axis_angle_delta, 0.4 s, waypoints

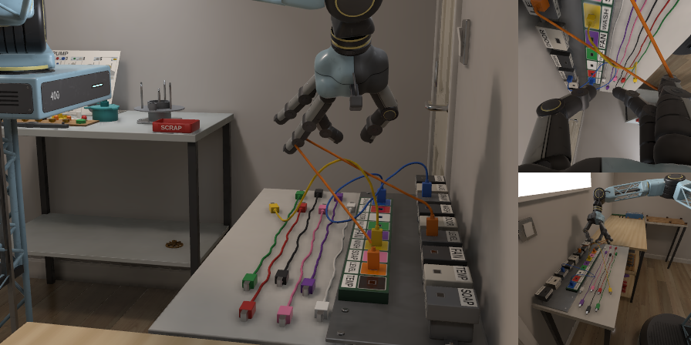R 759 -156 212, 1 55 -84, -100 -6 -5, 28, tips 0 -27 175, 30 103 173, 0 25 178, -30 121 161. Base. Camera 799 -1276 394, -17 96 -22, 98 17 0

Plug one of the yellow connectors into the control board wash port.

position: -7.0 8.6 0.7; rotation: -0.34 0.83 0.44 3.2; gripper: 2.8; thumb: 0.0 0.0 0.0; index: 0.0 2.7 -2.2; middle: 0.0 0.1 0.0; ring: 0.0 0.2 -0.3
base: -0.1 0.0 0.1
